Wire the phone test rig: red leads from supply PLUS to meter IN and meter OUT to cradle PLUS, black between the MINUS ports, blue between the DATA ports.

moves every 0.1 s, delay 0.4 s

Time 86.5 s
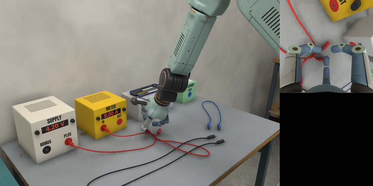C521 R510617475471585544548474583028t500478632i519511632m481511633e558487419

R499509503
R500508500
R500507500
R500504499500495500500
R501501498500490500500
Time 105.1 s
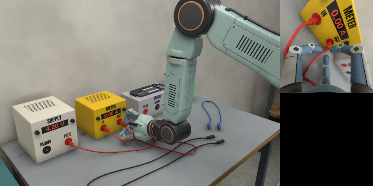C521 R489617472437531571554453570023t500481632i516510633m483510633e539512423

Rt500505500i495498500
Rt500505500i495497500m504497500
Rt500505500i498498500m504498500
Rt500505499i500499499m504498500
Rt500506500m500500499
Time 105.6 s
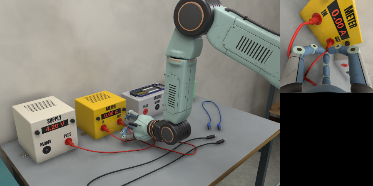C521 R489618472436531571554453570008t500487633i510506633m490506632e539512423

Rt500502498i495497497m503498497
Rt500505496i490493493m509495493
Rt500508493i485491489m514492489
Rt500507495i488493492m511494492
R499500500t500504497i491496495m508496495
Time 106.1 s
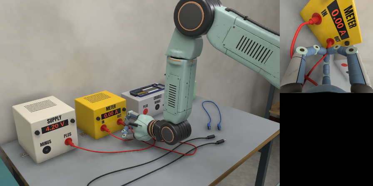C521 R489618472436531571554453570002t500492633i509506633m492505633e539512423

Rt500505496i490495493m509496493
Rt500506495i488494492m511495492
Rt500507495i488494491m512495491
Ri487493490m513494490
R499500502t500509494i486492489m514493489
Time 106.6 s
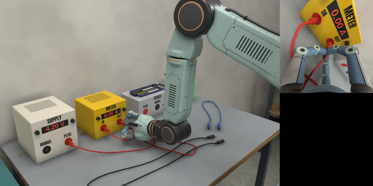C521 R489618472437531571554453569001t500493632i508504633m492503633e539512423

R498499503t500510493i484492488m515493488
R496498505i484491487
R494499507
R492499508m516492487
R491500510t500510493
